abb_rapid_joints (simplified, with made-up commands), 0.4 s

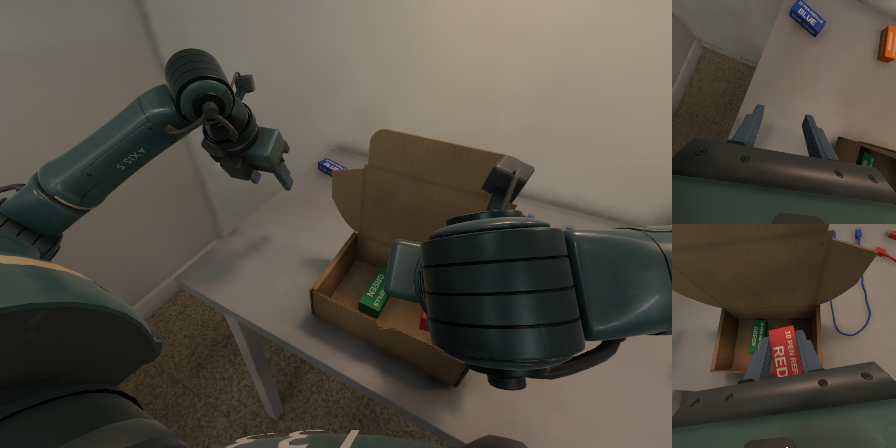R joints 99 9 -86 129 -120 104 106, 356 31 141, 66 9 -74, 17 -99 3, 33. L joints 41 65 -20 124 -117 99 45, 453 345 127, 49 5 -87, 12 -99 1, 54. Torso joints 256. Base. Camera 104 38 413, 67 34 -65, 46 -89 0
T_ROB_R: MoveAbsJ [98.5,8.5,-86.0,129.5,-119.7,104.4,106.2], v10, fine, tool0;
T_ROB_R: g_MoveTo 32.8;
T_ROB_L: MoveAbsJ [41.2,65.5,-20.4,123.6,-116.5,98.9,44.9], v10, fine, tool0;
T_ROB_L: g_MoveTo 54.3;
Set_torso [256.2];
Set_base [0.0,0.0,0.0];

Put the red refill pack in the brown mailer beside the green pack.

T_ROB_R: MoveAbsJ [101.1,6.6,-94.7,119.2,-118.9,96.8,111.2], v150, fine, tool0;
T_ROB_R: g_MoveTo 29.2;
T_ROB_L: MoveAbsJ [49.4,52.0,-31.9,110.3,-135.4,99.0,49.2], v300, fine, tool0;
T_ROB_L: g_MoveTo 82.0;
Set_base [0.2,0.1,0.0];
